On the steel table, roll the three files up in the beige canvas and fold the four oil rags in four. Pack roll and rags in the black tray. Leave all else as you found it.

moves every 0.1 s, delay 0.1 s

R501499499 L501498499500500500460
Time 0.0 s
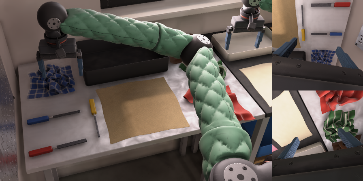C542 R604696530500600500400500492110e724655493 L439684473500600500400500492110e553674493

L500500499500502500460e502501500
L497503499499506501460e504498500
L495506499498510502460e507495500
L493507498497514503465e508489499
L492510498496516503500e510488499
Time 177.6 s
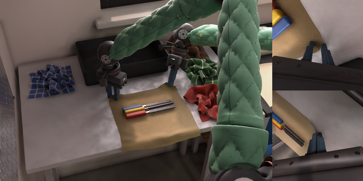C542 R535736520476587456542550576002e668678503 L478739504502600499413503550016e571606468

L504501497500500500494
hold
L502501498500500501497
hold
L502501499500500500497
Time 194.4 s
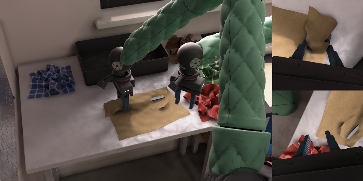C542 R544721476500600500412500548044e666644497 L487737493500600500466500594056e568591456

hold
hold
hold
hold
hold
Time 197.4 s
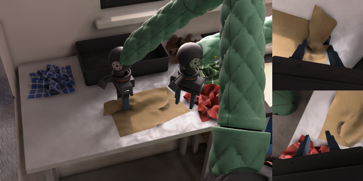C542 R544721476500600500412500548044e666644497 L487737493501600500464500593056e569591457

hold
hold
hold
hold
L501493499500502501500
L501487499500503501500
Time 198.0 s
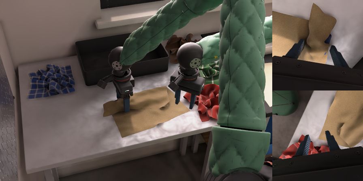C542 R544721476500600500412500548044e666644497 L487737493500600500465500594074e569591456

L501480498500503501500
L500476496500502501500
L498476492500502501500
L495479488500503500500
L493483487500503500500
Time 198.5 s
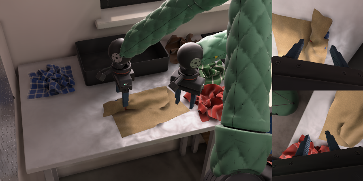C542 R544721475500600500412500548044e666644497 L486726490499600500470500595074e573586451

L494486488500503500500
L497489490e494498499
L498492493500501500500e494500500
L499495496e496503504
hold
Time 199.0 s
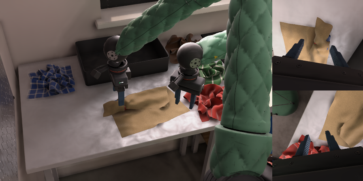C542 R544721475500600500412500548044e666644497 L483722486499600500473500596074e571582447

L501498499
hold
L501498499500501500494
R501500501500499500500 L498499498500504500500
R502501504500497500500 L495500497500508500500
R503503507500495500500 L491502495500512500494
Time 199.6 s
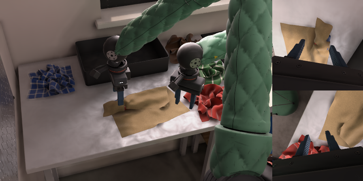C542 R544722476500600500412500547044e666645497 L483722486499600500477500597068e569582446

R503503508500494500500 L489504495500515500500
R503504509500494500500 L488505494500517500494
R504504509500494500500 L489504494500518500500e479504506
R504504509500494501500 L489503494500517500494e486508510
R504504509500494501500 L489503495500517500500e484509509
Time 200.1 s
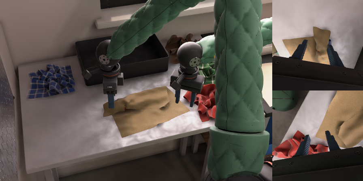C542 R545724481500600500407501537044e669648498 L476725484500600500507500600050e558580445

R504506510501493500500 L488505495501517500494e483510510
R504508510501493500500 L488507494501516500500e484511512
R503513508500494501500 L491512495501512500494e481511512
R503517505500496502500 L495516497501508500500e478511510
R503516502501498502500 L498515498502504500496e481510509
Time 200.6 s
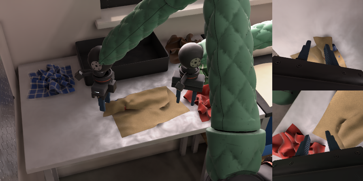C542 R547730486499600500403499526044e671653500 L470730482501600501533499594038e549582447

R503511500 L500511499e486509508
R502505498 L501504499501500500500e492508508
hold
hold
hold
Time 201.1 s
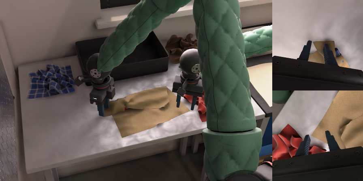C542 R547735487498600501403498525044e671655500 L470735481501600502535497594034e546583447

R501502500 L501502500
R501506500500501501500 L500506500
R501508500 L500508500
R501507499 L500507500
R501504499 L501504499
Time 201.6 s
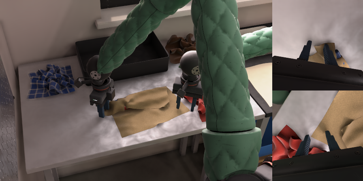C542 R547738487497600501403497526044e672657501 L469738482501600502535498594034e543584449

R501500499
hold
hold
hold
R501500499 L501500500
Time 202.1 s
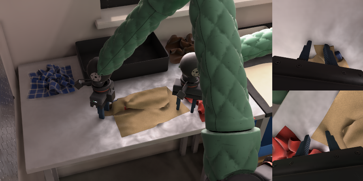C542 R548739487497600501403497526044e672657501 L470739482501600502535497594034e543584449

R501501499
L501500499
hold
R501502499 L501501499
hold
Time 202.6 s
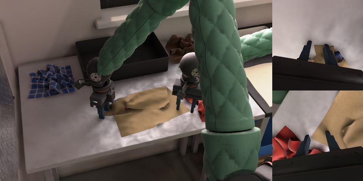C542 R548739487497600501403497526044e671658501 L470739482501600503535497594034e542585449

hold
hold
hold
R500501499500500501493 L501500500500499501493
R499501499
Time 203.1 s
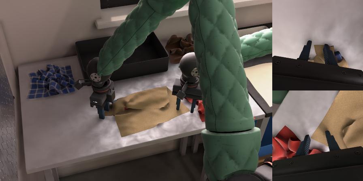C542 R547739487498600501403497526044e671658501 L470739482501600503535497594034e543585449

R498501499 L501500500
R498501500500500501493 L501500500499500500493
R498501500 L501501501
R498501500500500500493 L501501501500500500493
R497501500
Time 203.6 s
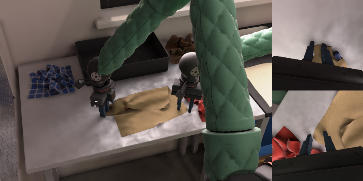C542 R546739487497600500403497526025e670658501 L470739483501600503534497594013e543585449

R498501500500500500493 L501500500500500500495
R499501500
R499501500500500500493 L502500501499500501497
R499501500
R499501500500500500496 L502501501500500500497
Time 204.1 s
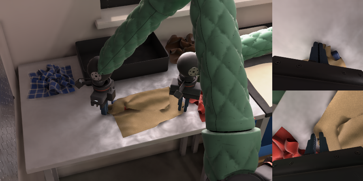C542 R545739488497600500403497526011e669658501 L470739483501600502534498594002e544586450

hold
R500501499500500500497
hold
hold
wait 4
R501500498 L502497500500499501500
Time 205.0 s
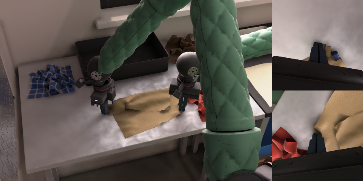C542 R544739488497600500403497525002e669658501 L470739484501600503534497594002e544585450

R501500497500501500500 L503494501500497501500
R502499496500501499500 L503489502499496501500
R502498496500501499500 L503485502499494500500
R502497495500501499500 L503483502499493500500
R502496493500502499500 L503483502499493501500
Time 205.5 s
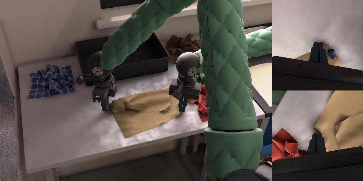C542 R545738487498600500404498527002e668657501 L471734485500600501526499597002e551585451

R502496492500503499500 L503485504499492501500
R501497492500503499500 L502486506499491500500
R501498492500503499500 L501488507499489500500
R501499492500503500500 L501489509500488500500
R501499493500503500500 L502489510500488500500
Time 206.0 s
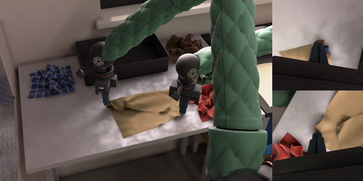C542 R545738483500600500405500532002e667656500 L472728489500600500508500600002e561588454

R501498494500502500500 L502489510500488500500
R501498492500503500500 L501490511500487500500
R501499490500504500500 L501491512500487500500
R501499489500505500500 L500493512500487500500
R501499490500505500500 L500495513500488500500e504516514
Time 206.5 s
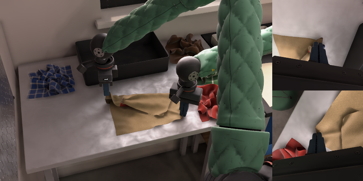C542 R545738479500600500408500538002e666655500 L472723496500600500485500599002e567593458

R501498490500504500500 L500497511500489500500e502515513
R502498491500503500500 L500497510501490501500e502515513
R502498493500502500500 L500497508501492500500e501513512
R501499495 L501497505500495500500e499512510
R501499497500501500500
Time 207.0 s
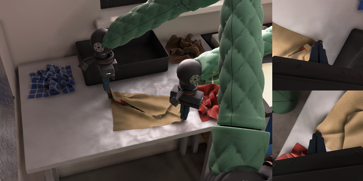C542 R545738475500600500409500543002e665654500 L471723501500600500469500595002e569596461

L501499500
R501498499
hold
hold
L503497502500501500500
L505495506500502500500
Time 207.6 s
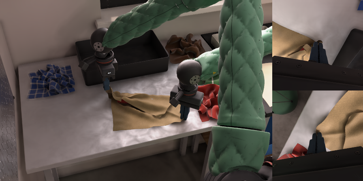C542 R545738475500600500410500543002e665654500 L471723501500600500469500595002e570596461

L507493509501504500500
L509492511501505500500
L510493513500506500500
L511495513500506500500
L511497513500506500500
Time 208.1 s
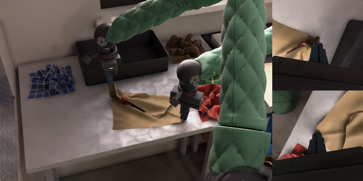C542 R545738475500600500410500543002e665654500 L475720507500600500478500597002e573596460

L511498513500506500500
L510499512500505500500
L509500509501504500500
L507499507501503500500
L505498505
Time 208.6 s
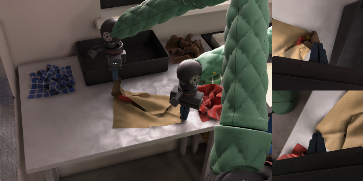C542 R545738475500600500410500543002e665654500 L480721514500600500487500599002e575597461

L503499502500501500500
hold
hold
hold
L503500501500501500500
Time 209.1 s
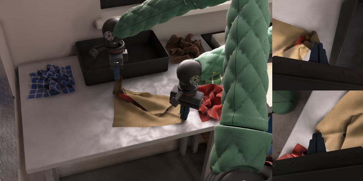C542 R545738475500600500410500543002e665654499 L481721515500600500488500599002e575598461

L504502504500503500500
L506505507500505500500e494509509
L507507509500506500500e494510509
L508508510500506500500e495511510
L508509509500506500500
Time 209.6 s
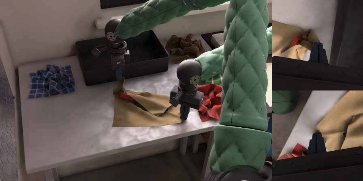C542 R545738475500600500410500543002e665654500 L484725519500600500497500600002e574599463

L507510507501506500500
L506511505501506500500
L506510504500506500500
L506509503500505500500
L504507502500504501500
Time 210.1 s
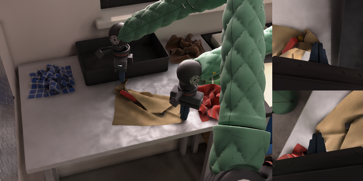C542 R545738475500600500410500543002e665654500 L487731522500600500507500600002e573601465

L502504501
L502501500501501500500
hold
hold
hold
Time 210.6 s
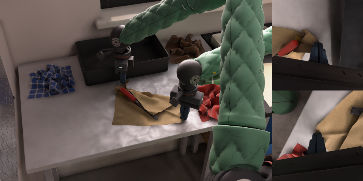C542 R545738475500600500410500543002e665654500 L487733523500600501509499600002e573602465

hold
hold
hold
hold
L501498499500500500519
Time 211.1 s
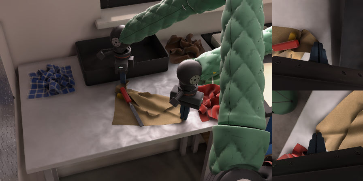C542 R545738475500600500410500543002e665654500 L487733523500600501509499600002e573602465

hold
hold
hold
hold
hold
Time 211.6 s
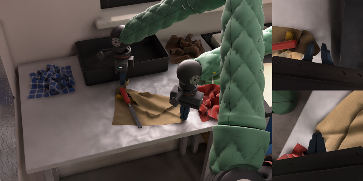C542 R545738475500600500410500543002e665654500 L487733523500600500509500600021e573602465

hold
hold
hold
hold
hold
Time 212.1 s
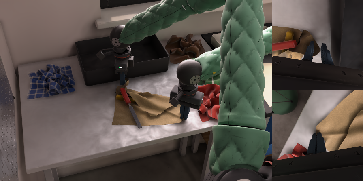C542 R545738475500600500410500543002e665654500 L487733523500600500509500600021e573602465

hold
L501489499500501500500
L501478498500502500500
L500468495500504501500
L499464490500506501500e500489490
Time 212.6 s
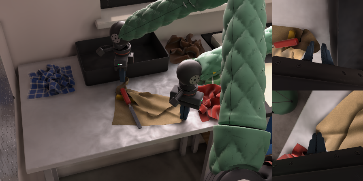C542 R545738475500600500410500543002e665654500 L487725522500600500513500599021e575598462

L497465482500509500500
L495470475500512499500
L494476474500512500500
L495481476499511500500
L498485482499508500500
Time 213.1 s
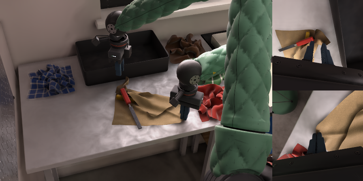C542 R545738475500600500410500543002e665654500 L484711511500600500532500595021e573587451

L499489487500506500500
L500493493
hold
hold
hold
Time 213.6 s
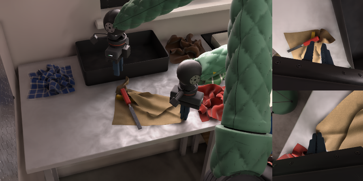C542 R545738475500600500410500543002e665654500 L483709508500600500537500593021e573584448

hold
L501498498
hold
hold
hold
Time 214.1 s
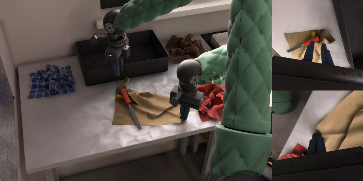C542 R545738475500600500410500543002e665654500 L483709507500600500537500593021e573584448

hold
hold
hold
hold
hold
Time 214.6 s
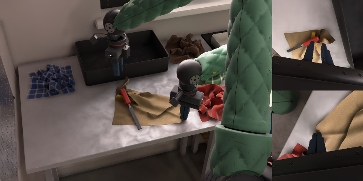C542 R545738475500600500410500543002e665654499 L483709508500600500536500593021e573584448

hold
hold
hold
hold
hold
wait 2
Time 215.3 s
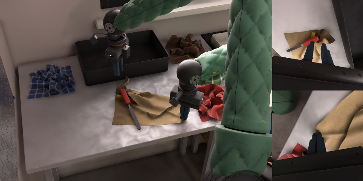C542 R545738475500600500410500543002e665654500 L483709508500600500536500593021e573584448

hold
hold
hold
hold
hold
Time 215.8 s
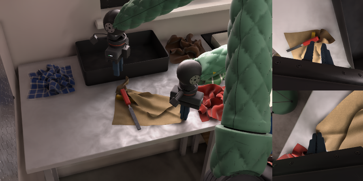C542 R545738475500600500410500543002e665654500 L483709508500600500536500593021e573584448

hold
hold
hold
hold
hold
